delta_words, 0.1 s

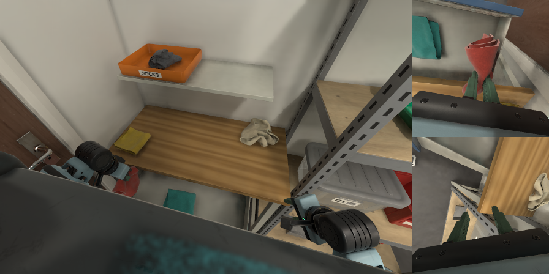R 277 549 189, -1 87 49, -30 -47 83, 48. L -327 597 335, 1 98 20, -95 -6 32, 12. Base. Head 15 47. Camera 1443, 0 73 68, 100 0 0

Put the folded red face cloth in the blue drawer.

R right 0 L left 2 down 9 cw 1 tipleft 1 close 4 B500500500
